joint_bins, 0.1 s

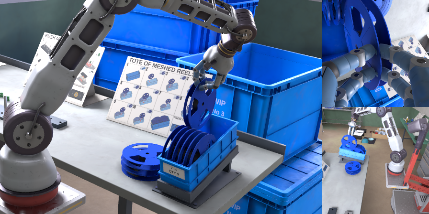R joints 37 26 83 31 83 -138, 809 -225 356, 17 51 -84, -11 86 50, 0, tips 18 -7 145, 18 8 145, -18 8 146, -18 -8 145. Torso joints 389. Base. Camera -471 -952 802, 77 53 -35, 59 -80 8

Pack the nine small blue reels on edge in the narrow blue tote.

127 131 130 129 123 126 0 128 128 128 128 128 128 128 128 128 128 128 128 128 128 128 128
